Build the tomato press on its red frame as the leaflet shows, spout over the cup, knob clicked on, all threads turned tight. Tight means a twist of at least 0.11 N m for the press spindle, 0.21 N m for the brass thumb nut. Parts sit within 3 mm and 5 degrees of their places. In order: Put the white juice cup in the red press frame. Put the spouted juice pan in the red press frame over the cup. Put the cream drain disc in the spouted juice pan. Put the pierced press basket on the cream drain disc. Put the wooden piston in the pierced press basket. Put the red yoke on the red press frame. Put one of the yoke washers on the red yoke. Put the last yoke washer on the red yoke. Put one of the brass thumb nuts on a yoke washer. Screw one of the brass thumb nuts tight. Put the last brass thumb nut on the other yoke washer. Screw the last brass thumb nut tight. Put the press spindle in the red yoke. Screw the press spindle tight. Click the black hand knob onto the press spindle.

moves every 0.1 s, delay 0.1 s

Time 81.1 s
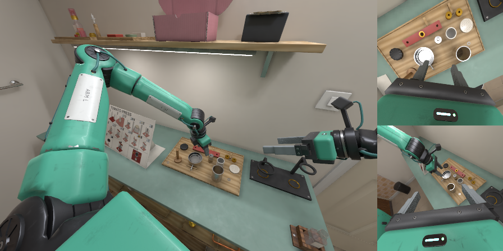C536 R566570322441558556578525557110e630609240 L514621364523596515551501414059e419519351

L454478484503489496500e439508475
L455479484503489496500
L458481486502489496500
L469485489501492497500
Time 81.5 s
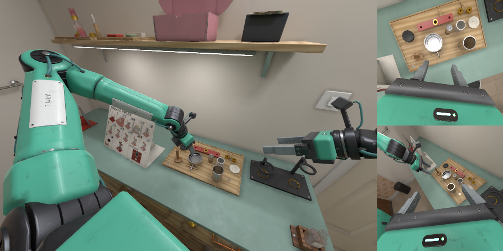C536 R566570322441558556578525557110e630609241 L495612358526594523564501423059e392526339

L480491493501495499500
L490495497
hold
L500499498
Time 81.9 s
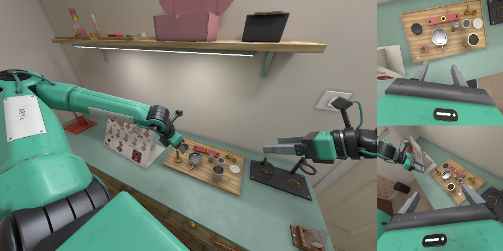C536 R566570322441558556578525557110e630609241 L488609356527593526569500428059e384532335

hold
hold
L499499500500499500500
L498499501
